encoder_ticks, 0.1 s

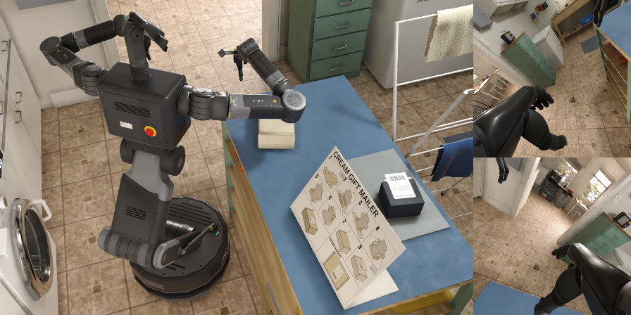R joints 68 65 -53 125 72 -69 29, 439 -202 151, 6 8 -99, 87 49 10, 96, tips 15 -12 123, 23 106 124, 6 106 125, -10 40 67, -21 39 61. L joints 82 67 -69 125 75 -63 30, 440 199 150, 5 -9 -99, -86 50 -9, 70, tips 15 -4 124, 21 -89 125, 4 -90 125, -12 -90 121, -27 -90 108. Torso joints 277. Base. Camera -1140 -841 1412, 63 27 -73, 35 -93 -4
2825,2788,1450,3475,2871,1263,2376,96,15,-12,123,23,106,124,6,106,125,-10,40,67,-21,39,61,2977,2814,1267,3468,2900,1334,2394,70,15,-4,124,21,-89,125,4,-90,125,-12,-90,121,-27,-90,108,277,0,0,2048

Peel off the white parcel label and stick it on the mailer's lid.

2809,2831,1462,3469,2846,1281,2408,87,15,-2,124,23,96,125,6,96,125,-10,40,67,-21,39,60,2977,2813,1267,3469,2900,1334,2394,70,15,-5,124,21,-89,125,4,-90,126,-12,-90,121,-27,-90,108,277,0,0,2048
